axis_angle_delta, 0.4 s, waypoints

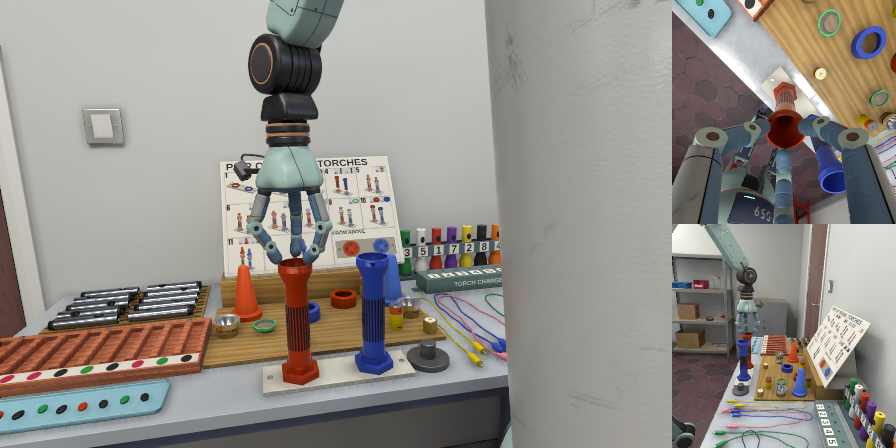R 395 112 202, 0 1 -100, 4 -100 -1, 36, tips 0 -25 146, 23 13 146, -22 13 146. Base. Camera -134 303 351, 88 -43 -19, -45 -89 -3

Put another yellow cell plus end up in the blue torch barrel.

position: 1.8 -3.1 1.0; rotation: -0.41 -0.49 0.77 0.8; gripper: 3.6; thumb: 0.0 0.0 0.0; index: 0.0 0.0 0.0; middle: 0.0 0.0 0.0
base: 0.0 0.0 0.0
